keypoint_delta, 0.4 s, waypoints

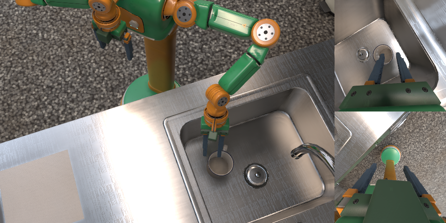R -153 843 519, 0 100 0, -90 0 44, 80. L 140 1032 257, 2 88 -47, -99 7 8, 33. Camera 1925, 0 93 36, 100 0 0

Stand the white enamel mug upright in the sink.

R500500499500500501500500500 L501454501500501500500501500
